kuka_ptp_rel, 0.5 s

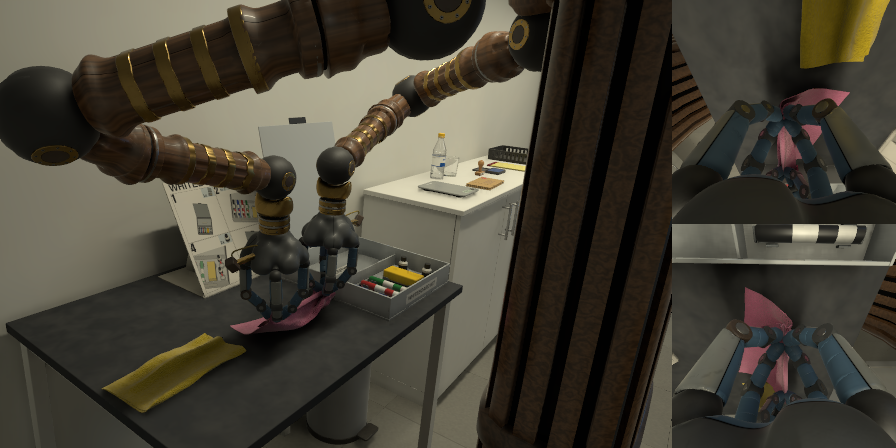R joints 33 75 -123 125 57 -71 -33, 421 -43 79, 0 4 -100, -70 71 3, 9, tips 0 -16 175, 10 1 172, 1 13 174, -12 0 173. L joints 47 74 -125 129 54 -73 -44, 421 122 79, 1 -5 -100, 71 70 -3, 5, tips 0 12 176, 12 -3 174, 1 -12 176, -12 0 175. Torso joints 481. Base. Camera -204 799 560, 56 -78 -30, -80 -60 6

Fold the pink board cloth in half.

R: PTP_REL {A1 0.04, A2 -1.11, A3 -1.42, A4 1.21, A5 -2.16, A6 -0.53, A7 1.91}
R: GRIP(0.0)
L: PTP_REL {A1 0.38, A2 -0.96, A3 -1.87, A4 1.26, A5 -2.37, A6 -0.37, A7 1.73}
L: GRIP(0.0)
